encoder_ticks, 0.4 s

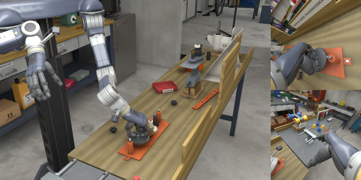R joints 60 91 -73 133 52 -102 122, 443 -221 324, 40 24 -88, 64 -77 8, 96, tips 15 -12 123, 21 106 124, 4 106 125, -13 107 122, -28 104 102. L joints -22 44 -16 53 -27 -95 78, 576 57 45, -8 7 -99, -66 -75 0, 9, tips 18 -30 107, 18 -63 109, 7 -45 62, -10 -43 56, -22 -42 51. Torso joints 595. Base. Camera 1270 -583 735, -66 60 -44, 68 73 -2
2732,3084,1221,3559,2645,892,3433,96,15,-12,123,21,106,124,4,106,125,-13,107,122,-28,104,102,1794,2549,1869,2646,1743,967,2932,9,18,-30,107,18,-63,109,7,-45,62,-10,-43,56,-22,-42,51,595,0,0,2048

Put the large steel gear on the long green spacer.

2730,3085,1221,3559,2646,890,3434,96,15,-12,123,21,106,124,4,106,125,-13,107,122,-28,104,102,1834,2558,1868,2696,1745,938,2844,27,17,-18,108,16,-76,108,7,-44,68,-10,-41,60,-22,-40,55,595,0,0,2048
